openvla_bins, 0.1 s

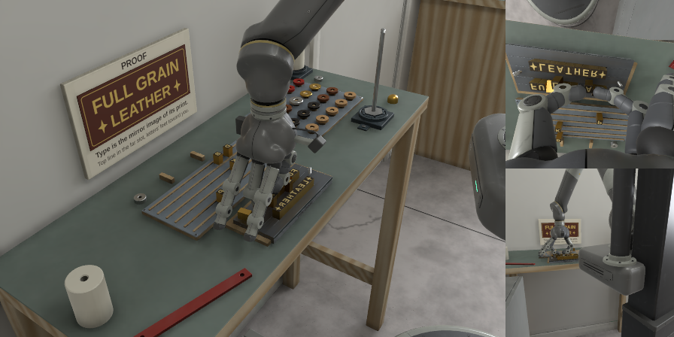R 34 50 963, 4 82 57, -52 50 -69, 11, tips 0 -18 158, 30 123 159, 0 16 160, -30 125 157. Base. Camera 631, -3 -82 -57

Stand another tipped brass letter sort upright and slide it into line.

128 128 128 128 128 128 17 128 128 127 128 127 129 128 128 127 128 127 129 128 128 128
